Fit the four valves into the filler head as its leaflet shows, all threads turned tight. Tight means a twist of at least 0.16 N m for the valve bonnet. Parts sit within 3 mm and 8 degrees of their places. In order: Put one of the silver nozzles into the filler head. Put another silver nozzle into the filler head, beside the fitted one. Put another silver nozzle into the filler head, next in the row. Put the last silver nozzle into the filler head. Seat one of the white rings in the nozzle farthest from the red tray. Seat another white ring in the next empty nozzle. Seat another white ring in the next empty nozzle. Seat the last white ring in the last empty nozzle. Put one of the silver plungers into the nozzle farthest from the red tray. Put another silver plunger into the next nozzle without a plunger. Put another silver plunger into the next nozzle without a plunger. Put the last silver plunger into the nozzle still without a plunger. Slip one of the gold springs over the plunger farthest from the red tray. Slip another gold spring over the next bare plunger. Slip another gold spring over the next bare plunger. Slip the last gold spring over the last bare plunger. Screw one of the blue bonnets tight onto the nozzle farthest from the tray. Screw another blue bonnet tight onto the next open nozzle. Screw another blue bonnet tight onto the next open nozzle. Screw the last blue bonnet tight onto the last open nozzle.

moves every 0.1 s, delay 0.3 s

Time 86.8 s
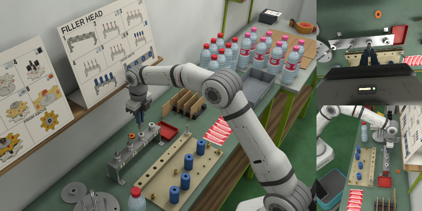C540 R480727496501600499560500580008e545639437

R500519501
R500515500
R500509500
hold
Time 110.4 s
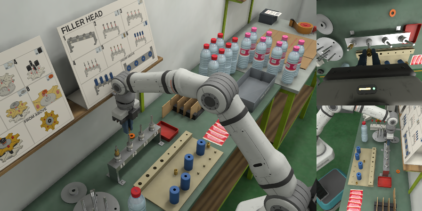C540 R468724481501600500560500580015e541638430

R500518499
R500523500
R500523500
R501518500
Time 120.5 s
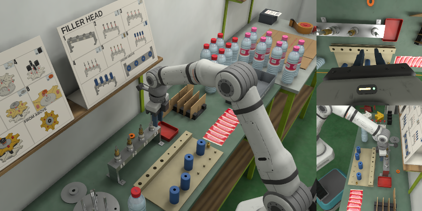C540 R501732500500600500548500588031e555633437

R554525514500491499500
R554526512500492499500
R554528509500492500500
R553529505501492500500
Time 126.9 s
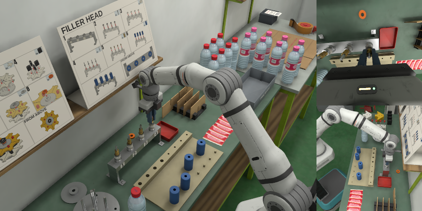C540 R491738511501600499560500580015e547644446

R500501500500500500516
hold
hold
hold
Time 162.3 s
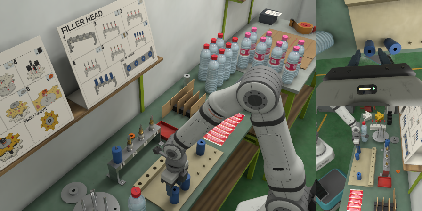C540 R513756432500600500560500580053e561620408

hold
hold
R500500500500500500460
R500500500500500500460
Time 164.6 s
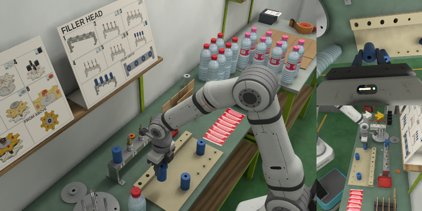C540 R500742447500600500560500580037e560621411

R466466537
R465469538
R465473538
R466478538
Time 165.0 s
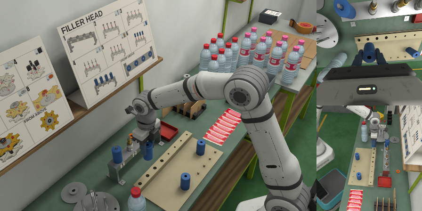C540 R486728461501600499560500580037e556624416

R472485532
R479493524
R489497513
hold
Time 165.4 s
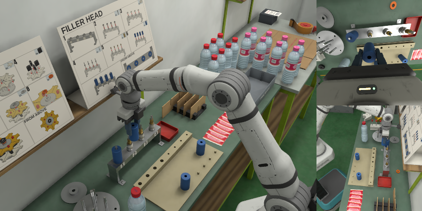C540 R474718475501600499560500580037e547632424

hold
hold
hold
R499507500
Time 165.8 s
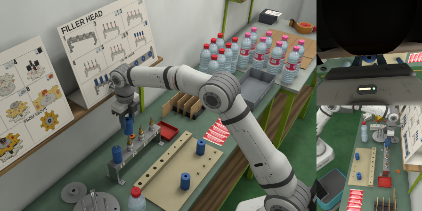C540 R468716481501600500560500580037e542637429

R499514499
R500522499
R500524500
R501526500
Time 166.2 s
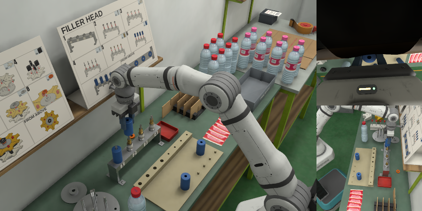C540 R468718481501600500560500580037e542637429

R500526501
R500523500
R500518500
R500514500
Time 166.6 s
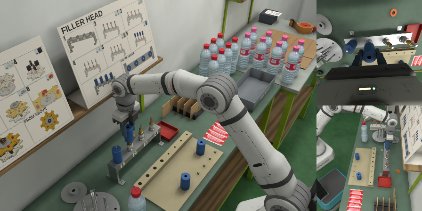C540 R468728481501600500560500580037e540639430

R500512500
R500510500
R500509500
R500508500
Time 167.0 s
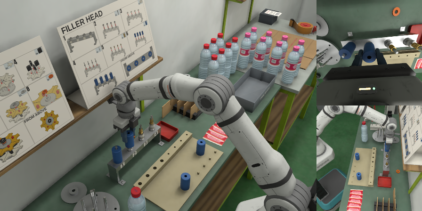C540 R468735481501600500560500580037e539641431

R500508500
hold
hold
hold
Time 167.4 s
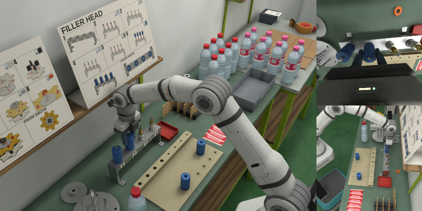C540 R468739481500600500560500580037e538642432

R500501500500523500500
R500501500500546500500
R500501500500559500500
R500501500500559500500
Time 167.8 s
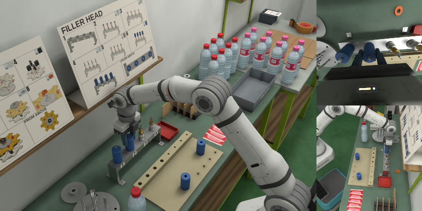C540 R468740481500600500561500579037e537642432

R500501500500559500500
R500501500500560500500
R500501500500560500500
R500501500500560500500
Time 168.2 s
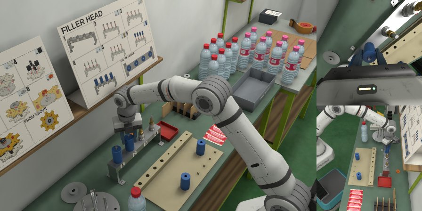C540 R468740481500600500599500512037e537642432

R499501500500559500500
R499501500500559500500
R499501500500559500500
R499501500500560500500
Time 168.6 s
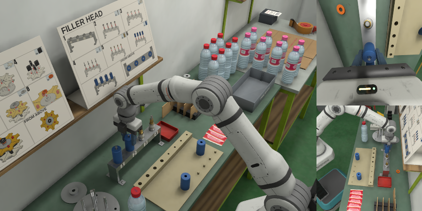C540 R469740481501600500582499443037e537642432

R499501500500560500500
R499501500500556500500
R499501500500537500500
hold
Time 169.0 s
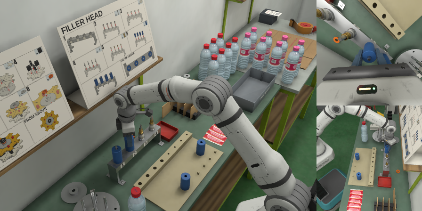C540 R469740481501600500504500400037e537642432

hold
hold
R499501501500500500510
hold
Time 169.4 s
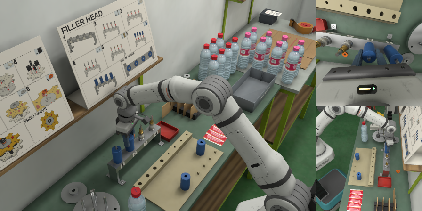C540 R469740481501600500462500407037e537642432

hold
hold
R500499500500486500500
R500499500500462500500
R500500500500443500500
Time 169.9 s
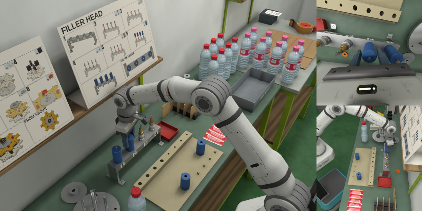C540 R468740481501600500462500408047e537642432

R500500500500436500500
R500499500500436500500
R500499500499435500500
R500500500499435500500
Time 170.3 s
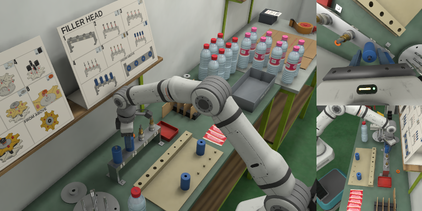C540 R468740481501600500516500401047e537642432

R501500500500435500500
R500500500500435500500
R500499499500435500500
R500500500500436500500
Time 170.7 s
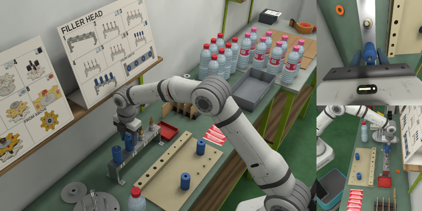C540 R468740481501600499587499451047e537643432

R500500500500436500500
R501500500500435500500
R500500500500435500500
R500499500500435500500
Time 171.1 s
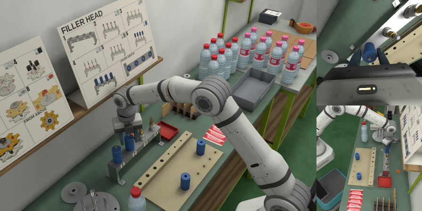C540 R468740481501600500593500537047e537642432

R500499500500435500500
R500500500500435500500
R500500500500435500500
R500500500500435500500
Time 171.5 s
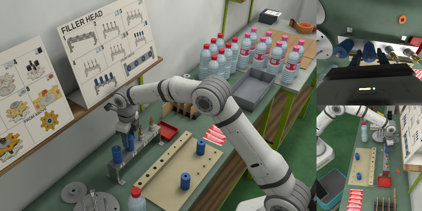C540 R468740481500600500529500596047e537642432

R500500500500435500500
R500500500500436500500
R500500500500436500500
R501499500500435500500
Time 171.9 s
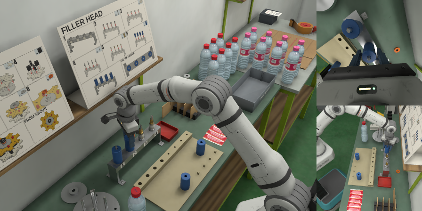C540 R468740481500600499443501582047e537642432

R501499500500435500500
R500499500500435500500
R500500500500435500500
R500500500500449500500
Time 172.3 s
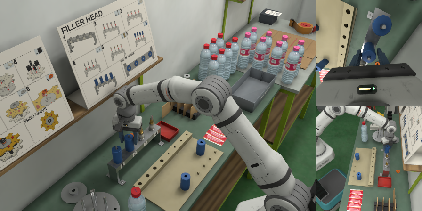C540 R468740481501600499400501507047e537642432

R500500500500473500500
R500500500500492500460
R500500500500499500460
R500500500500500500460
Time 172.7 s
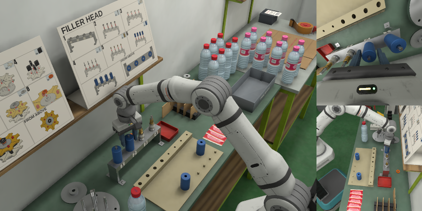C540 R468740481501600500424501435047e537642432

R500500500500500500463
hold
hold
R500500500500514500500
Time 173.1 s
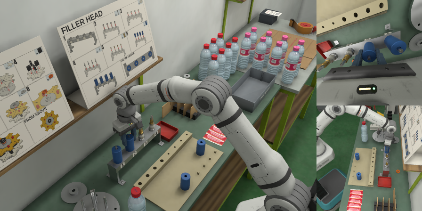C540 R468740481501600500426501433037e537642432

R500500500500537500500
R500500500500556500500
R500500500500564500500
R500500500500565500500
R500500500500565500500
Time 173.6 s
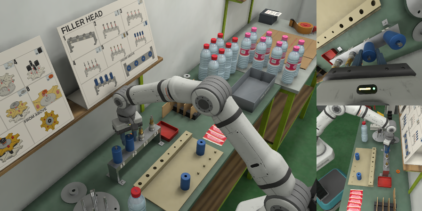C540 R468740481501600499409501460037e537643432

R500500500501565500500
R499500500501565500500
R499500500500565500500
R499500500500565500500
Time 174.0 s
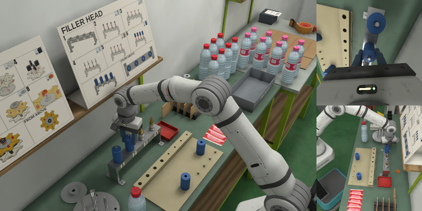C540 R468740481501600499411501546037e537642432

R499500500501565500500
R499500500500564499500
R499500500500564499500
R499500501500565499500
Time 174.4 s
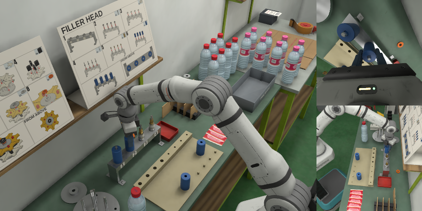C540 R469740481500600499481501598037e537642432

R499500501500565500500
R499500501500565499500
R499500501500565499500
R499500501500565499500
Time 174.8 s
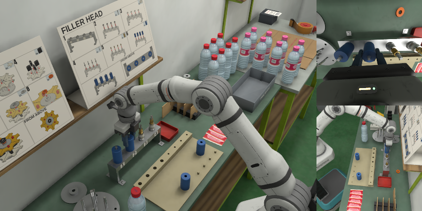C540 R469740481500600499565500576037e537642432

R500500501500565499500
R500500501500565499500
R500500501500565499500
R500500501500564499500
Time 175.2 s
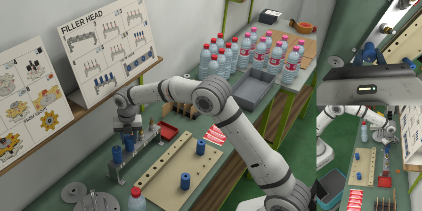C540 R468740481500600499600500497037e537642432

R500500501500564499500
R500500501500565499500
R500500501500565499500
R500500501500565500500
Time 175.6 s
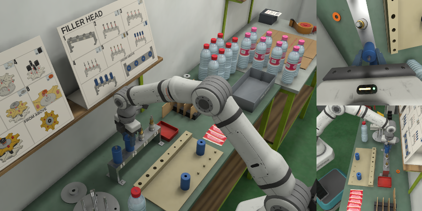C540 R468740481500600500561500420037e537642432

R500500500500552500500
R500500500500528500500
hold
hold
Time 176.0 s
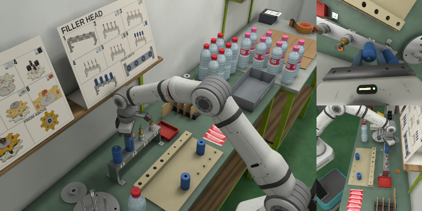C540 R468740481501600500476500403037e537642432

hold
R500500500500500500510
hold
hold
hold
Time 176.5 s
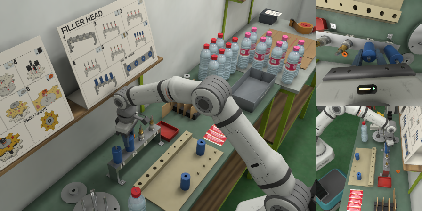C540 R468740481501600500463500407037e537642432

R501499500500486500500
R501499500500463500500
R500500500500444500500
R500500500499436500500
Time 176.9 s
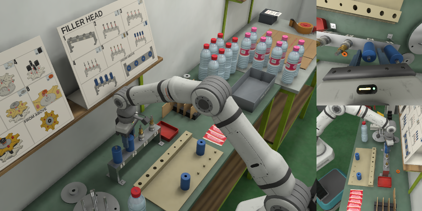C540 R468740481501600500463500407047e537643432

R500500500499435500500
R500500500500435500500
R500500500500435500500
R500500500500435500500
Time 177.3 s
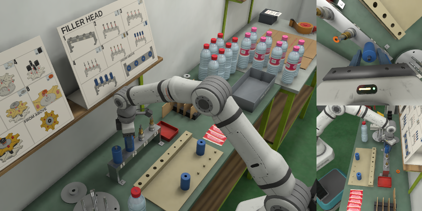C540 R468740481501600500527499404047e537642432

R500500500500436500500
R500500500500436500500
R500499500500435500500
R500500500500435500500
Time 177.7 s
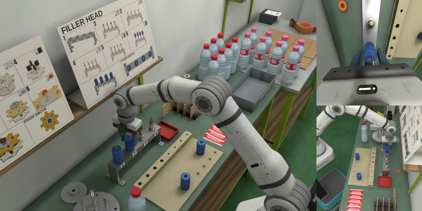C540 R468740481501600500592499461047e537643432

R501500500500435500500
R500500500500435500500
R500499500500435500500
R500500500500435500500
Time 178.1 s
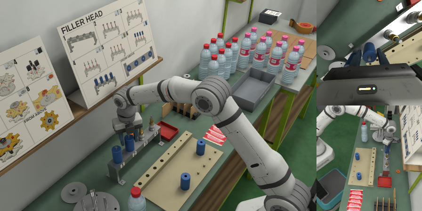C540 R468740481501600500588500547047e537642432

R500500500500435500500
R500500500500435500500
R500499500500436500500
R501499500500436500500
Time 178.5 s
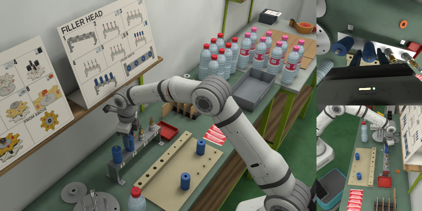C540 R468740481500600500529500596047e537642432

R500500500500435500500
R500500500500435500500
R500500500500435500500
R500499500500435500500
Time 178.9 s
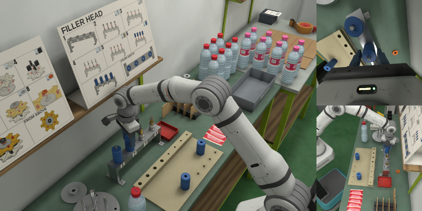C540 R468740481500600499435501576047e537642432

R500500500500435500500
R500500500500435500500
R500500500500449500500
R500499500500473500500
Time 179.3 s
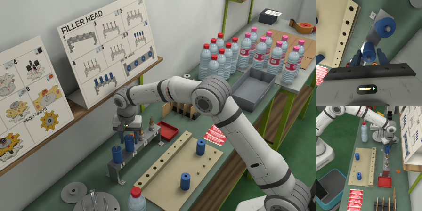C540 R468740481501600499400501496047e537643432

R500500500500492500460
R500500500500499500460
R501500500500500500460
R501500500500500500460
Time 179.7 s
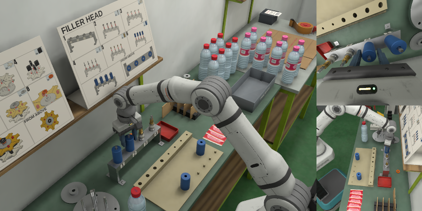C540 R468740481501600500425501433047e537643432

R500500500500500500490
R500500500500500500490
R500500500500514500490
R500500500500538500500
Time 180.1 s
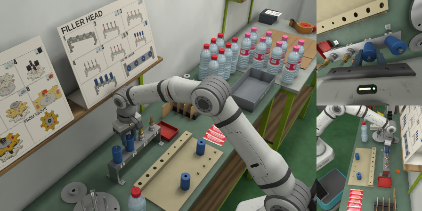C540 R468740481501600500426501433037e537643432

R500500500500557500500
R500500500500563500500
R500500500500564500500
R500500500501565500500
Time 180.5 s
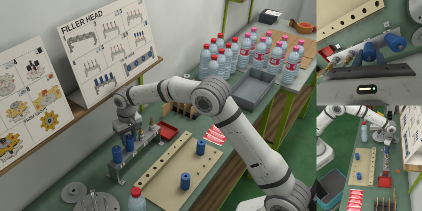C540 R468740481501600500413501450037e537643432

R500500500501565500500
R499500500501565500500
R499500500501565500500
R499500500500565500500
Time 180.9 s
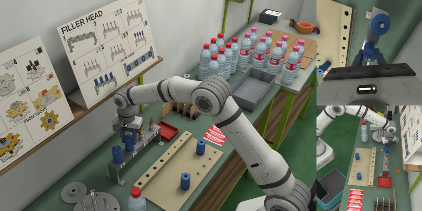C540 R468740481501600499407501536037e537643432

R499500500500565500500
R499500500500565499500
R499500500500565499500
R499500501500564499500
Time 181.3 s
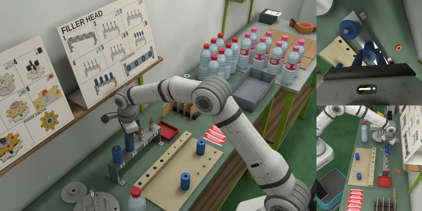C540 R469740481500600499470501595037e537642432

R499500501500564499500
R499500501500565499500
R499500501500565499500
R499500501500565500500
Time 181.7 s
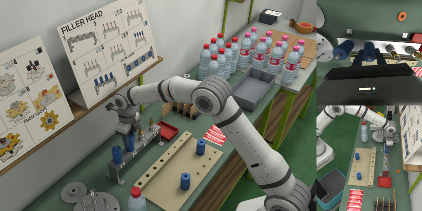C540 R469741481500600499555500583037e537642432

R500500501500565500500
R500500501500565499500
R500500501500565499500
R500500501500565500500
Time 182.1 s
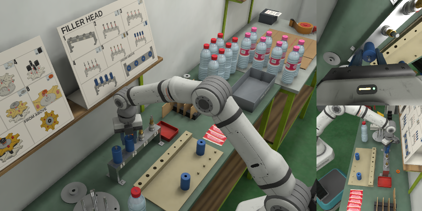C540 R468741481500600500600500509037e537642432

R500500501500565499500
R500500501500565499500
R501500501500565500500
R501500501500564500500
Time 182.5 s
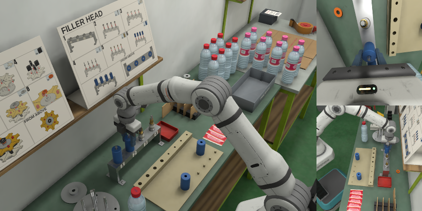C540 R468741481500600500569500428037e537642432

R501500500500551500500
R501500500500528500500
hold
hold
